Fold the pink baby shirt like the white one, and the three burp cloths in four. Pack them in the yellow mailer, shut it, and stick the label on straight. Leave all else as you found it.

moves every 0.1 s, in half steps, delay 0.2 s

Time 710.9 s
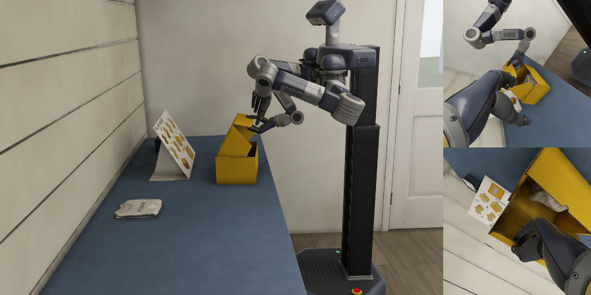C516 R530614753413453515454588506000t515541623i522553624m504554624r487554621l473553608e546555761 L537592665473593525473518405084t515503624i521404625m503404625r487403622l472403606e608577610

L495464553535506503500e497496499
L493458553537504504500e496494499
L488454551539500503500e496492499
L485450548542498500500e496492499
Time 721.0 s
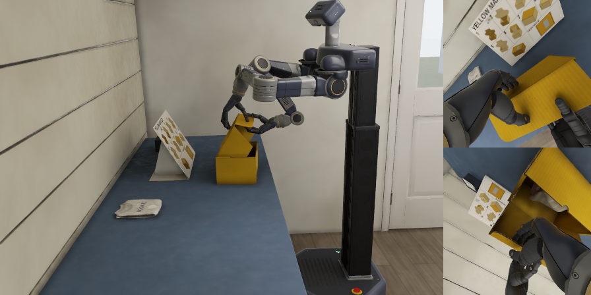C516 R530615753413453515453588505021t515529624i521565625m504565625r487566621l473567609e546556761 L517615736532595496594468488076t515500624i521409626m504409625r487408622l472407608e543564657

hold
Ri500502500l500503500 Lt501494501
Rt500499500
R503500501t500499500i500501500m500501500 Lt501493501
R513500502500500494500
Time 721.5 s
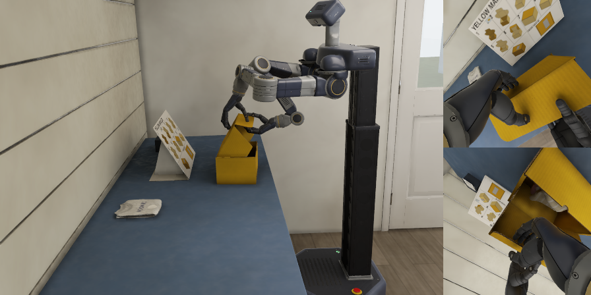C516 R530615753413453515453588505027t515525624i521568625m504568625r487569621l473571609e546556761 L517615736532595496594468488075t515499624i521409626m504409625r487408622l472407608e543564657

R525500504499500485500m500501500r500501500l500501500
R527498505499500484500
R527498505497500484500t500499500i500501500m500501500l500501500
R527498505497502484500 Lt500493500
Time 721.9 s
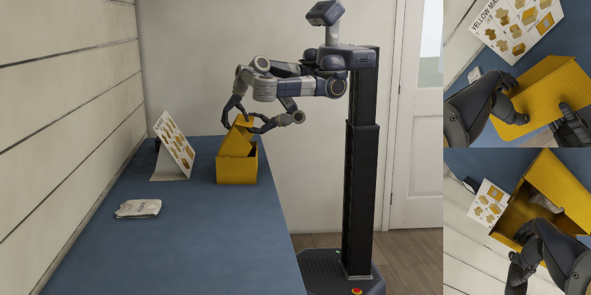C516 R533615753410459516459591505029t515525624i521569625m504569625r487570621l473571609e546554762 L517615736532595496594468488075t515499624i521409626m504409625r487408622l472407608e543564657

R527498505499502485500t500499500m500501500r500501500l500501500
R527498505499500485500t500499500
R526498508497500484500t500499500i500501500m500501500l500501500
R518498521490506482500l500501500
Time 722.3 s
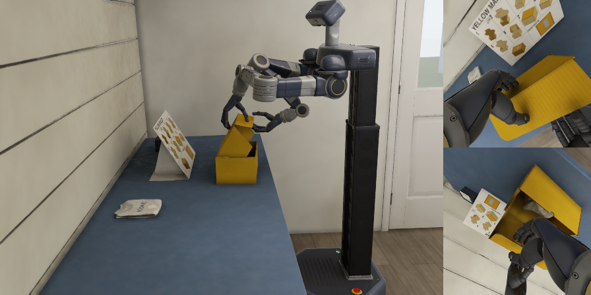C516 R539615754406470517470595504031t515524624i521570625m504570625r487570621l473572609e545553765 L517615736532595496594468488073t515497624i521409626m504409625r487408622l472407608e543564657

R508496535481512481500t500499500m500501500r500501500l500501500
R502492544478514480500
R501492546478514480500t500499500i500501500l500501500e496456588
R503494546478514480500e503458594
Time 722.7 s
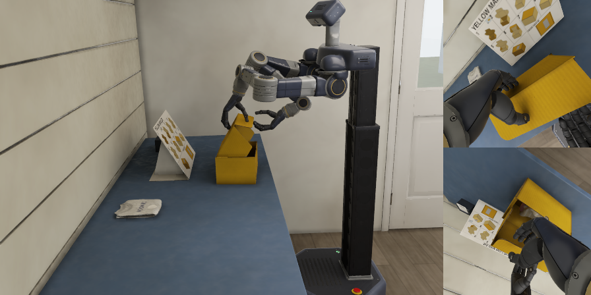C516 R542615760404486524484599495032t515523624i521571625m504571625r487571621l473573609e543548777 L517615736532595497594468488073t515497624i521409626m504409625r487408622l472407608e543564657

R504494543478514480500t500499500m500501500r500501500l500501500e506474610
R504494543478512480500e513490629 Lt501495501
R502494544478512480500t500499500i500501500l500501500e525500641
R503496546478514480500e541506643
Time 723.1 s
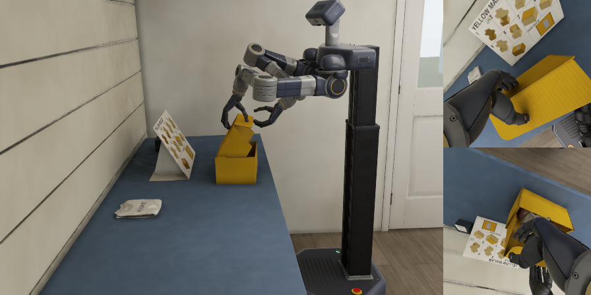C516 R542615770406506535498598480034t514522624i521571625m504572625r487572621l472574609e544542801 L517615736532595497594468488073t515497624i521409626m504409625r487408622l472407608e543564657

R504496543481512481500e553514636
R504496524488506489500e537528589
R503498508e512538540
Re498542520
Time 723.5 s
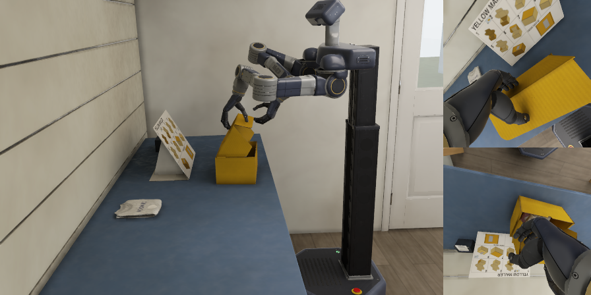C516 R543615779412525540510593465035t514522624i521572626m504572625r487573621l472575609e553545827 L517615736532595496594468488073t515497625i521409626m504409625r487408622l472407608e543564657

R500500506497504497500t501499500m500501500r500501500e512534536 L499502498t502496501
R503498527488510489500
R505496540481512483500i500501500l500501500e587508605 Lt501496500
R506496547478512480500t500499500e610520606
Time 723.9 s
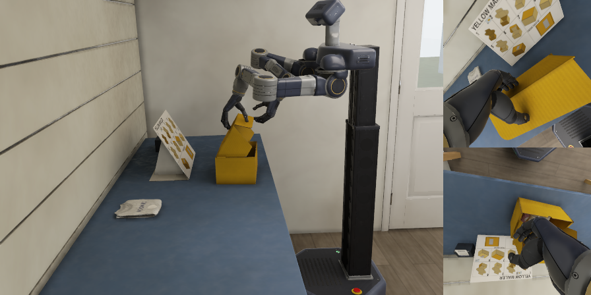C516 R543615781414528542512592462036t515521624i521572626m504573625r487573621l472575609e558552837 L517615736532595497594468488073t516497625i521409626m504409625r487408622l472407608e543564657

R506498547478512480500t500499500m500501500r500501500l500501500 Lt500496500
R504498543478514480500l500501500
R504498543478514480500t500499500i499501500l500501500 Lt501496500
R504500543478514480500
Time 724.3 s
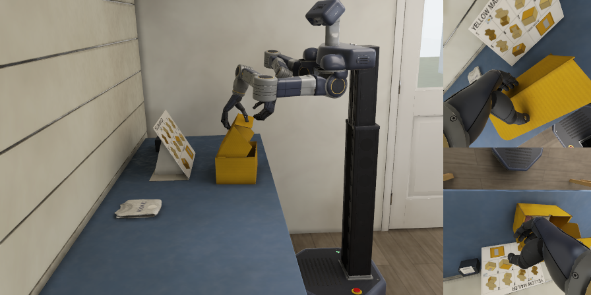C516 R544615791423547543520582446038t515521624i522573626m504574625r487574621l472576609e582556857 L517615736532595496594468488073t514497625i521409626m504409625r487408622l472407608e543564657

R505500545478514480500t500499500i500501500m500501500r501501500l500501500
R505500545478512480500
R505500545479512482500t500499500i500501500r500501500l500501500
R505500545481514481500
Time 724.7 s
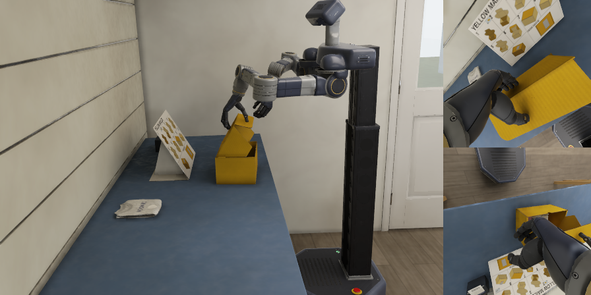C516 R545616800437566541525568431039t515520624i521574626m504574625r488575621l472577609e605561864 L517615736532595496594468488074t515497624i521409626m504409625r487408622l472407608e543564657

R507502544480514479500t500499500i500501500m500501500r500501500l500501500
R507502544478514480500 Lt502496501
R507502544478514480500t500499500i500501500l500501500
R509502544478512480500
